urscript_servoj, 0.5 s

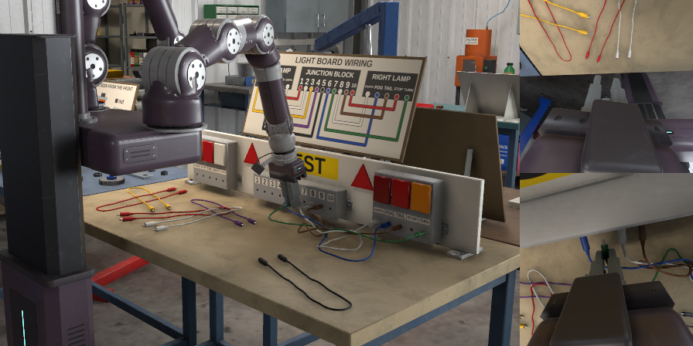R joints -17 67 6 83 -21 11 38, 546 -56 59, 24 0 -97, -1 -100 0, 11. L joints 2 8 21 125 -5 36 -13, 303 210 266, -18 4 -98, -25 -97 0, 21. Torso joints 873. Base. Camera -748 -1298 530, 67 71 -21, 73 -69 0
servoj([-0.2987, 1.1696, 0.1113, 1.4414, -0.3733, 0.1988, 0.6698]) # right
rq_move(225) # right
servoj([0.0403, 0.1416, 0.3698, 2.1758, -0.0831, 0.6294, -0.2256]) # left
rq_move(198) # left
set_torso([0.873])
set_base([0.000, 0.000, 0.0000])

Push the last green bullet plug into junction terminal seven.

servoj([-0.2930, 1.1905, 0.0886, 1.4179, -0.3284, 0.2222, 0.6149]) # right
rq_move(255) # right
servoj([0.0401, 0.1434, 0.3695, 2.1739, -0.0829, 0.6305, -0.2256]) # left
set_base([0.000, 0.000, 0.0001])
